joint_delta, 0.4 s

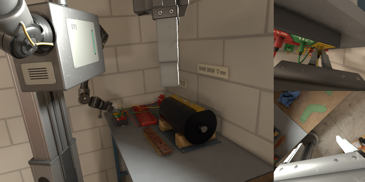R joints -34 136 37 105 -73 34 138, 476 -417 535, 0 0 -100, 0 -100 0, 110. L joints -55 43 -40 85 73 -15 -104, 17 591 61, 59 59 -55, -70 71 1, 14. Torso joints 937. Base. Camera 486 -688 577, -22 94 -26, 97 21 -9

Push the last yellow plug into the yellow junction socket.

R499499500500501499500500 L501499500499499501501519
